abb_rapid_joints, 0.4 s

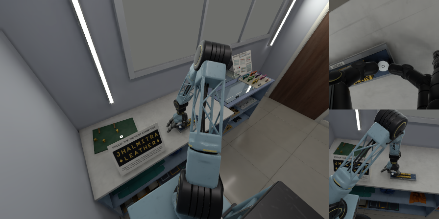R joints 43 47 14 113 -35 24 -67, 561 -327 836, -2 -6 -100, 40 91 -6, 18, tips 0 -23 159, 30 108 170, 0 18 160, -30 104 172. Torso joints 575. Base. Camera 11 161 1731, 62 -37 -69, -52 -86 0
MoveAbsJ [42.9,47.4,13.9,113.0,-35.4,23.6,-66.9], vmax, fine, tool0;
g_MoveTo 18.0;
Set_thumb [0.0,-23.2,158.5];
Set_index [30.3,107.9,170.1];
Set_middle [0.0,18.1,159.7];
Set_ring [-30.3,104.2,172.0];
Set_torso [575.4];
Set_base [0.0,0.0,0.0];

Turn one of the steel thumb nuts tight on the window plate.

MoveAbsJ [38.0,47.0,6.5,112.0,-14.5,22.6,-34.5], vmax, fine, tool0;
g_MoveTo 3.2;
Set_thumb [0.0,-17.3,155.6];
Set_index [30.3,103.9,172.6];
Set_middle [0.0,10.4,156.7];
Set_ring [-30.3,98.7,175.1];
Set_base [-0.1,0.0,0.0];
